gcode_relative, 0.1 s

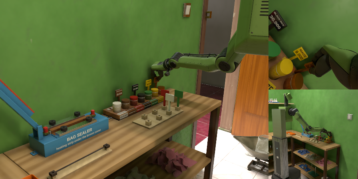R 624 -518 915, 25 -49 -84, 94 -8 32, 4, tips 15 36 124, 24 55 126, 7 54 125, -10 43 56. Base. Camera 7 845 1320, 47 -83 -30, -87 -49 1

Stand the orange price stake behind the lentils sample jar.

G91 G1 X1.0 Y-0.1 Z-0.4 A-0.1 B-1.2 C0.6 S0.0
M100 (ring) 0.0 0.3 -0.9
